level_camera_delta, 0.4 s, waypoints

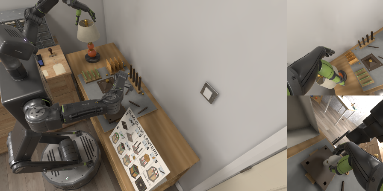R -132 1019 708, 0 100 -2, -65 -1 -76, 41, tips 15 19 125, 24 75 125, 6 75 126, -10 40 66, -21 39 60. L -333 632 1092, 0 100 0, -87 0 -50, 96, tips 15 12 123, 21 -106 124, 4 -106 125, -13 -107 122, -28 -104 102. Base. Camera 1130, 6 78 62, 100 -8 0

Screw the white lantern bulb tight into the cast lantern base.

R500500500499400502501t500499500i500500500m500500500r500500500l500500500 L500500499500500500500 B500500500
